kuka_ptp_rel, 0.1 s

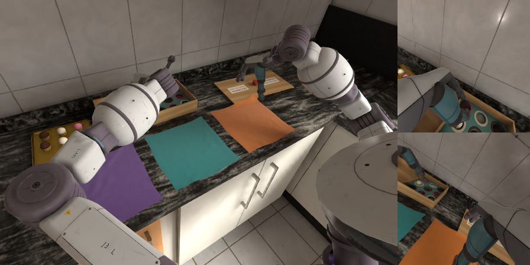R joints 108 52 -44 113 -118 100 -135, 746 -267 171, 0 0 -100, 100 0 0, 119, tips 21 -14 152, 30 130 154, 6 130 155. L joints 126 35 -86 93 40 -72 129, 974 78 115, 53 -46 -71, -66 -75 -1, 13, tips 21 -34 153, 23 -81 155, 9 -54 88. Torso joints 306. Base. Camera 166 326 662, 61 -38 -70, -47 -88 7

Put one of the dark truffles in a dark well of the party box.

R: PTP_REL {A1 0.23, A2 -0.07, A3 0.05, A4 -0.10, A5 0.07, A6 0.14, A7 -0.06}
L: PTP_REL {A1 0.39, A2 -2.41, A3 -0.29, A4 -2.01, A5 -0.01, A6 -0.25, A7 0.37}
L: GRIP(9.9)
SET_torso({t1 -2.0})
